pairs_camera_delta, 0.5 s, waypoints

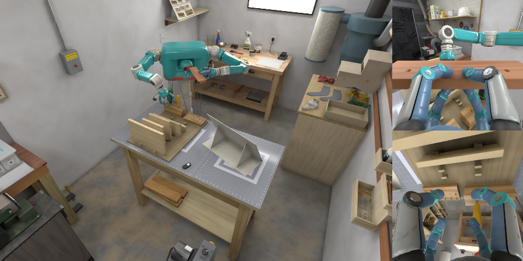R -215 -224 1722, 32 63 71, -8 -73 68, 59, tips 0 -36 123, 36 0 123, 0 36 123, -36 0 123. L 30 -437 1722, -95 19 -24, -22 -97 7, 24, tips 0 18 122, 18 0 122, 0 -19 122, -19 0 122. Base. Camera 2123, 0 -77 -63

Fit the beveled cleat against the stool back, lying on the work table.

R: position x=-9 y=+101 z=-18 rotation rx=-18.9 ry=-21.4 rz=+13.1 grip=+3 thumb thumb_x=+0 thumb_y=-2 thumb_z=+0 index index_x=+2 index_y=+0 index_z=+0 middle middle_x=+0 middle_y=+1 middle_z=+0 ring ring_x=-2 ring_y=+0 ring_z=+0 | L: position x=+0 y=+0 z=+0 rotation rx=+0.0 ry=+0.0 rz=+0.1 grip=-15 thumb thumb_x=+0 thumb_y=-20 thumb_z=-11 index index_x=-26 index_y=+1 index_z=-16 middle middle_x=-1 middle_y=+28 middle_z=-17 ring ring_x=+27 ring_y=+1 ring_z=-17 | base forward=+0 left=+0 turn_left=+0.0
